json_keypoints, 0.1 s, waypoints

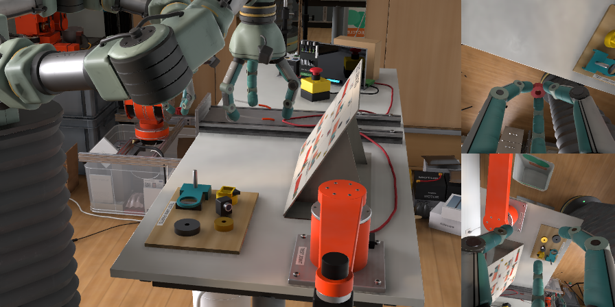R 386 -499 344, 0 0 -100, -46 89 1, 82, tips 0 -54 147, 40 23 147, -40 23 147. L 580 20 169, 0 0 -100, 0 -100 0, 21, tips 0 18 146, 15 -10 146, -17 -9 147. Base. Camera -361 -1359 723, 58 72 -38, 78 -63 -1
{"right": {"points": [386.0, -499.2, 463.9, 409.3, -543.8, 343.7, 362.3, -453.4, 344.2], "thumb": [0.0, -54.3, 146.7], "index": [40.2, 22.9, 146.8], "middle": [-40.2, 23.0, 146.8]}, "left": {"points": [579.7, 19.5, 289.2, 579.5, -0.7, 169.2, 579.5, 40.1, 169.2], "thumb": [0.0, 18.0, 146.2], "index": [15.3, -9.5, 146.2], "middle": [-17.0, -8.8, 146.7]}, "base": [0.0, 0.0, 0.000]}

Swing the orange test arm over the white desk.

{"right": {"points": [363.2, -584.5, 433.3, 390.6, -619.3, 313.4, 335.8, -550.1, 313.2], "thumb": [0.0, -44.4, 146.7], "index": [35.8, 20.8, 146.8], "middle": [-35.9, 20.8, 146.8]}, "left": {"points": [579.6, 19.9, 288.9, 579.5, 6.9, 168.9, 579.5, 33.0, 168.9], "thumb": [0.0, 10.6, 143.5], "index": [5.9, -3.1, 141.3], "middle": [-6.4, -3.8, 141.5]}}
